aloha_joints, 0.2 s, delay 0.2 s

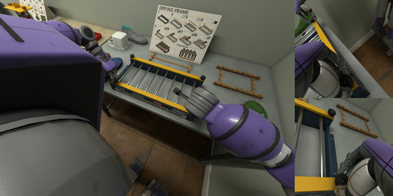R joints 77 18 -84 112 20 -105 98, 434 17 90, 0 0 -100, 97 -25 0, 19, tips 15 28 124, 24 62 126, 6 62 126, -10 43 55. L joints -6 81 10 81 122 -78 -106, 314 475 90, 0 0 -100, -9 100 0, 19, tips 13 -30 124, 24 -65 125, 6 -64 126, -10 -43 56. Torso joints 467. Base. Head 40 57. Camera 124 45 541, 41 35 -84, 65 -76 0
[-0.112, 1.415, 0.174, 1.420, 2.137, -1.360, -1.848, 0.20, 0.013, -0.030, 0.124, 0.024, -0.065, 0.125, 0.006, -0.064, 0.126, -0.010, -0.043, 0.056, 1.344, 0.309, -1.461, 1.960, 0.357, -1.829, 1.704, 0.20, 0.015, 0.028, 0.124, 0.024, 0.062, 0.126, 0.006, 0.062, 0.126, -0.010, 0.043, 0.055, 0.467, 0.000, 0.000, 0.000, 0.701, 1.001]

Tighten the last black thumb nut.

[-0.368, 1.182, 0.602, 1.591, 1.924, -1.227, -1.384, 0.25, 0.014, -0.027, 0.124, 0.024, -0.068, 0.125, 0.006, -0.067, 0.126, -0.010, -0.043, 0.056, 1.424, 0.480, -1.525, 2.051, 0.444, -1.436, 1.329, 0.25, 0.016, 0.025, 0.124, 0.024, 0.065, 0.126, 0.006, 0.066, 0.126, -0.010, 0.042, 0.056, 0.466, 0.000, 0.000, 0.000, 0.701, 1.001]
